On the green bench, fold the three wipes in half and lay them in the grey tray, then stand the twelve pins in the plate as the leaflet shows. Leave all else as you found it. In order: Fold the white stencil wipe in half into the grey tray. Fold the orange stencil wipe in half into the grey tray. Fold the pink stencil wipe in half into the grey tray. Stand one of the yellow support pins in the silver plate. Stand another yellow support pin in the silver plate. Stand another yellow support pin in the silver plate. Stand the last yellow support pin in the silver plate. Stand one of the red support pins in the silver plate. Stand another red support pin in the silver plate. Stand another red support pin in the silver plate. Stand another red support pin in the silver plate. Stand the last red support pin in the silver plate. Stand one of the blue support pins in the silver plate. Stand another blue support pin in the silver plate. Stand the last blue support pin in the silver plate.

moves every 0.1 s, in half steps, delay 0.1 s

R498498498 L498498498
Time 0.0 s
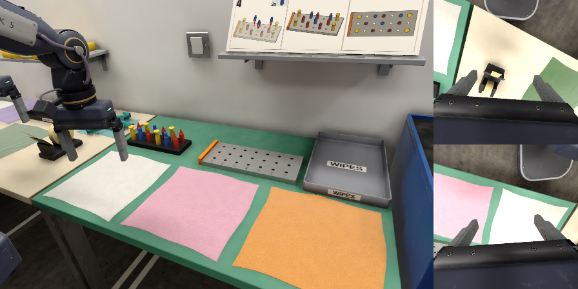C530 R427576376500600500401500510110e395477317 L340572430500600500401500510110e287485380

B499496495
B498485484
B496471469
B494458456
B492450446
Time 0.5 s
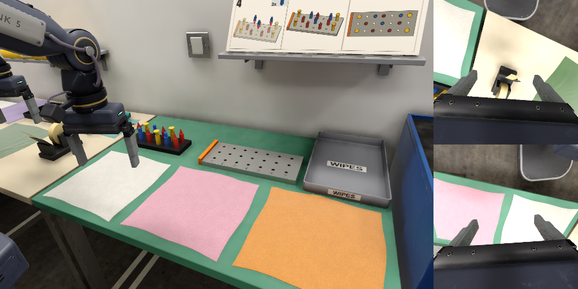C530 R439576366500600500401500517110e401477312 L355572426500600500401500517110e296484380

B491445441
B490444440
B491448443
R496498499 B492456451
B495466463
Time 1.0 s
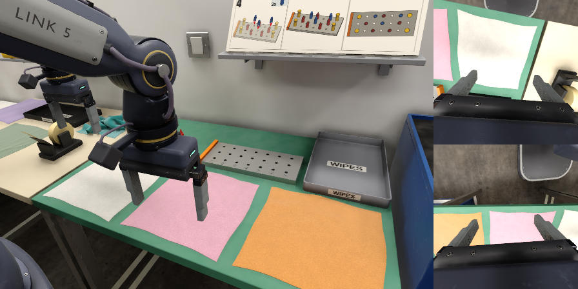C530 R476576329500600500408500539110e425477285 L407572406499600500408499538110e338484375

B497479478
L493500505
hold
hold
hold
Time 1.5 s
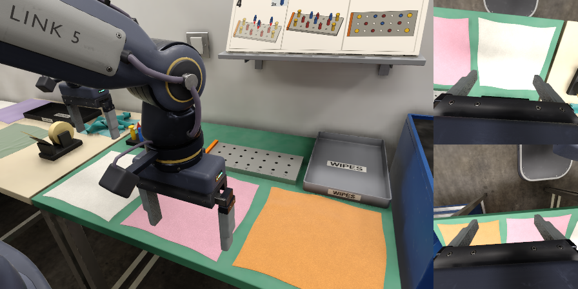C530 R483576320500600500410500543110e432477275 L418572400500600500410500543110e352484371

hold
hold
hold
R496498507 L495498497502500498500
R496498518502500498497 L493498494505500497495
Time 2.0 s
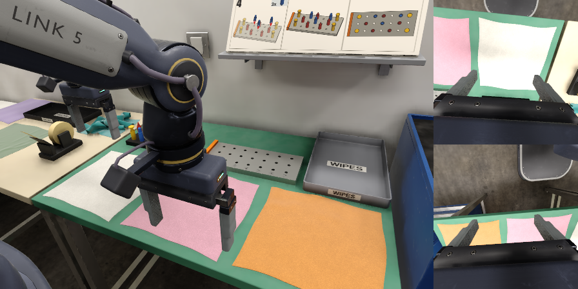C530 R483576319500600500410500544110e433477275 L419572400500600500410500543110e352485371

R495496534505500497500 L490500492511500494500
R491496549507500497500 L486500489516500493489
R491496561507500497493 L483498484518500492500
R490494574509500496492 L481500482521500490487
R486494583510500494500 L478500481525500489500
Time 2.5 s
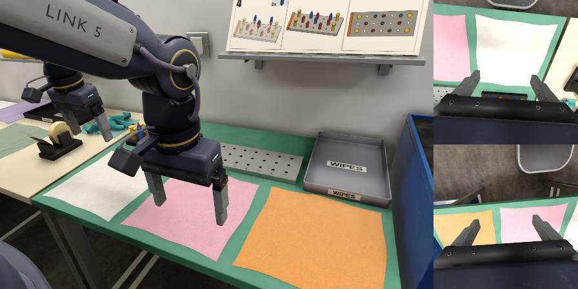C530 R482576332502600505410500543099e437477277 L416573397506599513410500543093e347481366

R485494589511500494496 L476500480525500487492
R482494594513500495500 L476500478527500487500
R479494600513500495495 L476500478527500487493
R477494595511500494500 L476500478527500487500
R476494595514500493496 L476500478527500487494
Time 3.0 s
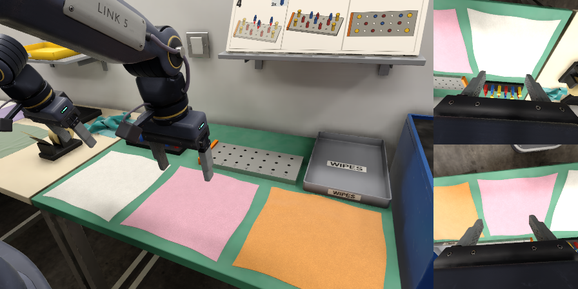C530 R478574358507599515410500544090e448479284 L410573392518591537410500543077e337476355

R472494592514500493500 L478500479525500487500
R471494586513500495497 L479500481523500489497
R467496579513498495500 L483500484518500492500
R463498568511500494497 L486498487516500493500
R458496561511500494500 L490498492511500494500
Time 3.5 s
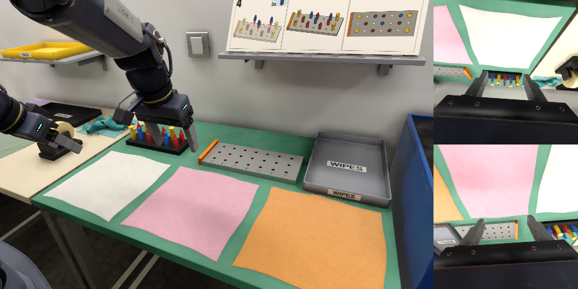C530 R470574383513596526410500543080e457483296 L405573387527579555410500544068e332474346

R450498561511500494496 L491500492507500495500
R441498563511500494500
R433498565513500495497 L498498500502500500497
R429498565513500495500 L498498500500498500497
R422498567514500493500e489510563
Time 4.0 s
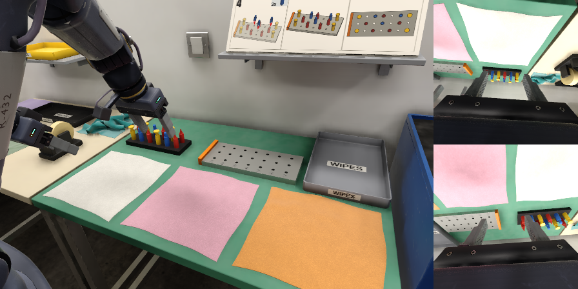C530 R455573401518591536410500544073e457485309 L404573386529575559410500544068e332474343

R422498567514500493500 L498500498500500500500
R421498565513498495495
R426498558513498495500
R434498551511500494500 L498498500
R443498545509500496500
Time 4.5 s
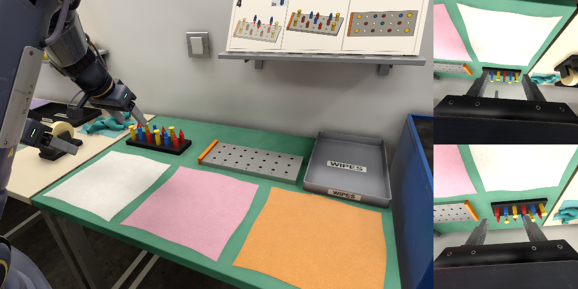C530 R435573419523585547410500543068e451487326 L404573386528576559410500543065e332474343

R451498537509500498500
R466500523507500497500
R479498514504500499497
R490498506502500498497
hold
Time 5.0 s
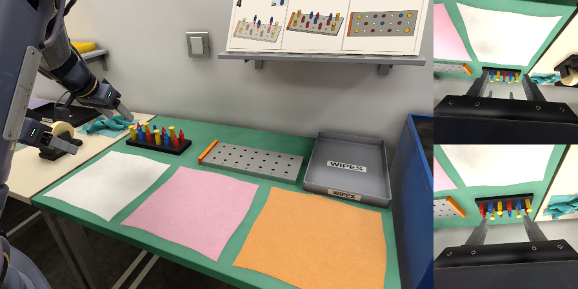C530 R425573427525582552410500544068e444489335 L404573386529576559410500543065e332474343

hold
R498498498
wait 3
L498498498
R498498498 L497498495
hold
hold
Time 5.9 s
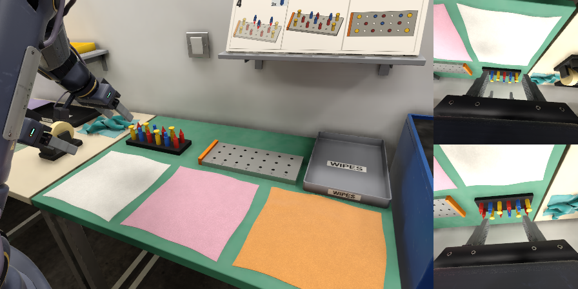C530 R425573427525582552410501544065e444489336 L404573386529576559410500543065e332474343

R500498498
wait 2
R498506498e506510499 L500506498e500508498
R498518498e506524499 L500520498e500522498
R498534498e502536500 L500534500e500536500
R500544498e500542502 L498544500e504542499
R500552498e499544504 L498552498e513542497
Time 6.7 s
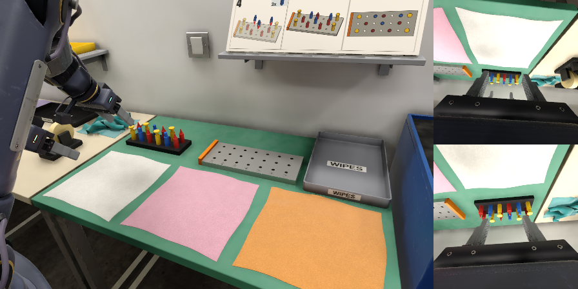C530 R425578427525582552410500544065e444494336 L404578386528576559410500543065e332478343

R498546498e499542504 L499546496e508540500
R498540498e500540500 L498540498e502540500
R498536500e500540498 L498536498e498540500
R498540498e500542500 L500540498e502542500
R498538498e500540498 L500538500e500540502
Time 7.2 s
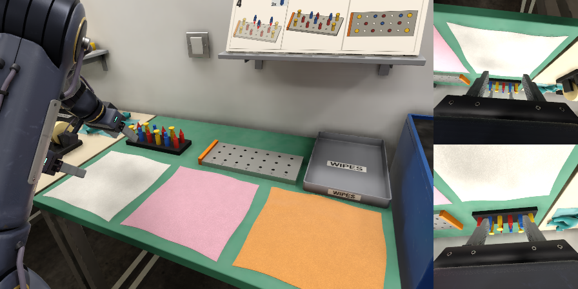C530 R425591427525582552410500544065e444506336 L403591386528576559410500543065e334490343

R500536498e500540498 L498538500e500540502
R500536500e502540498 L498538498e500540500
R500538500e502542500 L498538498e500540500
R498532498e500538498 L500532498e494540501
R498520498e501532494 L500520498e487534503
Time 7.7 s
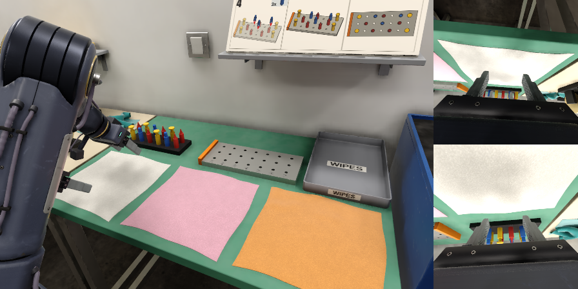C530 R425602427525582552410500544065e444517336 L404602386529575559410500543065e333501343

L498506498
hold
hold
hold
hold
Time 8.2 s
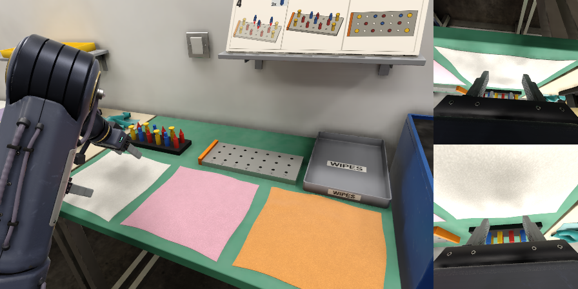C530 R425604427525582552410500544065e444521336 L404604386529575559410500543065e332505343

R500504498 L500502498
R500510498 L500508498
R500514498 L502512500
R500516498500500502500 L502514500
R500516498 L500516498
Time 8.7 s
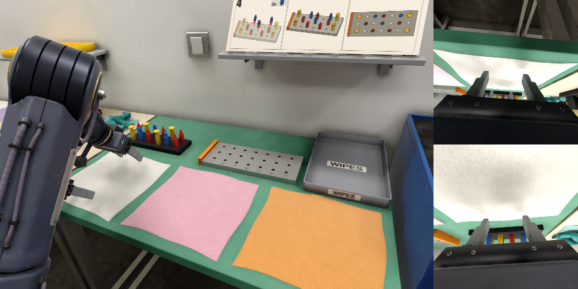C530 R425607427525582552410500544065e444521336 L404607386529575559410500543065e334505343

R502514498 L500514498
R500510498 L500510498
R500508498 L498508498
R498506498 L498506498
R498504498 L498504500
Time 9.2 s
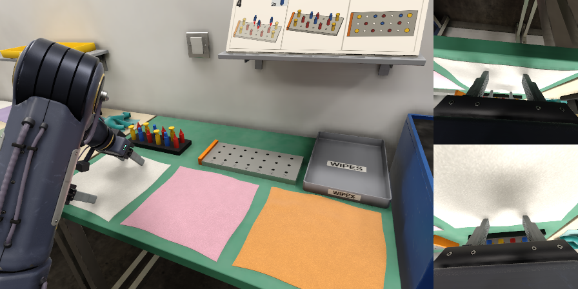C530 R425610427525582551410500544065e444522338 L404610386529576559410500543065e338506342

R498502500 L500502500
R498504500 L500502500
hold
hold
R498504500500500500491 L500502500500500500491
hold
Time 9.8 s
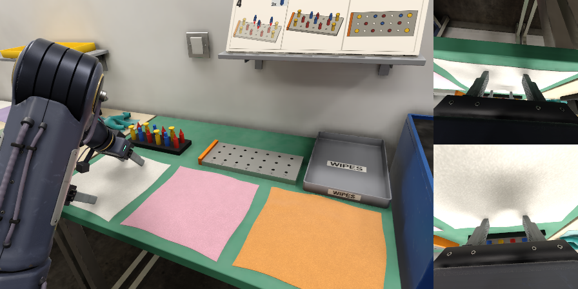C530 R425610427525582552410500544065e444522338 L404610386529575559410500543065e339506342

hold
R500504498
hold
hold
R500504498500500502490 L498502500500500500490
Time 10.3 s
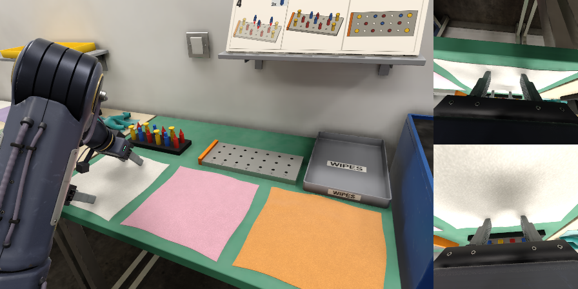C530 R425610427525582552410500543057e444522338 L404610386529575559410500543057e339506341

R500504498500500502490 L498502500500500500490
hold
hold
R498504500500500500492 L500502498500500500490
L500502498500500500490
hold
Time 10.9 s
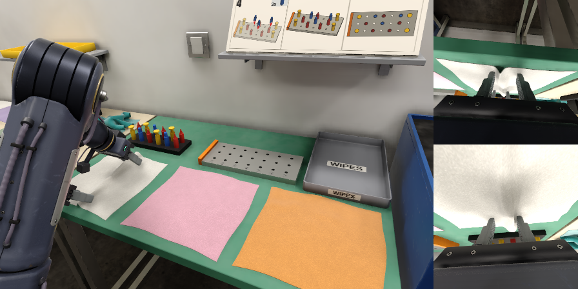C530 R426610427525582552410500543040e444522338 L404610386529575560410500543038e339506341

hold
R498504500500500502490 L498502500498500500492
hold
hold
hold
